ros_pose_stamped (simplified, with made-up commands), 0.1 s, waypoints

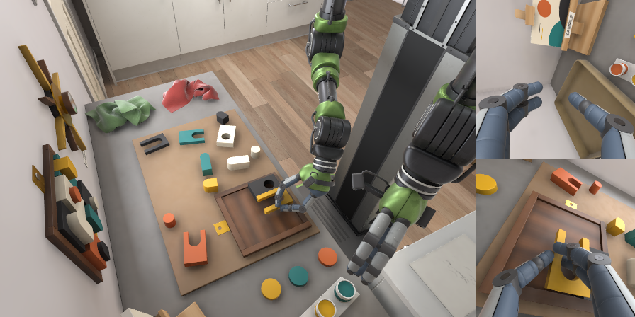R 412 123 838, 75 -8 -65, 25 -89 39, 2, tips 0 -10 145, 12 5 146, -12 12 147. L 459 398 1082, 78 36 -51, -46 -21 -86, 36, tips 0 27 145, 12 -26 147, -12 -26 147. Base. Camera 700 478 1542, -27 -60 -76, -91 42 -1
right_pose: {position: {x: 0.4122, y: 0.1228, z: 0.8379}, orientation: {x: 0.888, y: 0.198, z: 0.393, w: 0.134}}
right_gripper: {position: 0.0018}
right_thumb: {thumb_x: 0.0000, thumb_y: -0.0105, thumb_z: 0.1447}
right_index: {index_x: 0.0115, index_y: 0.0049, index_z: 0.1457}
right_middle: {middle_x: -0.0115, middle_y: 0.0119, middle_z: 0.1469}
left_pose: {position: {x: 0.4595, y: 0.3980, z: 1.0822}, orientation: {x: -0.731, y: 0.468, z: -0.268, w: 0.419}}
left_gripper: {position: 0.0357}
left_thumb: {thumb_x: 0.0000, thumb_y: 0.0267, thumb_z: 0.1452}
left_index: {index_x: 0.0115, index_y: -0.0261, index_z: 0.1466}
left_middle: {middle_x: -0.0115, middle_y: -0.0261, middle_z: 0.1466}
base: {forward: 0.0000, left: 0.0000, turn_left: 0.000}

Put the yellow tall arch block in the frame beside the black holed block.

right_pose: {position: {x: 0.4116, y: 0.1232, z: 0.8261}, orientation: {x: 0.888, y: 0.198, z: 0.393, w: 0.134}}
right_gripper: {position: 0.0000}
right_thumb: {thumb_x: 0.0000, thumb_y: -0.0052, thumb_z: 0.1427}
right_index: {index_x: 0.0115, index_y: 0.0043, index_z: 0.1456}
right_middle: {middle_x: -0.0115, middle_y: 0.0009, middle_z: 0.1423}
left_pose: {position: {x: 0.4593, y: 0.3974, z: 1.0830}, orientation: {x: -0.729, y: 0.470, z: -0.269, w: 0.419}}
left_gripper: {position: 0.0360}
left_thumb: {thumb_x: 0.0000, thumb_y: 0.0270, thumb_z: 0.1452}
left_index: {index_x: 0.0115, index_y: -0.0262, index_z: 0.1462}
left_middle: {middle_x: -0.0115, middle_y: -0.0262, middle_z: 0.1462}
base: {forward: -0.0003, left: -0.0005, turn_left: 0.000}
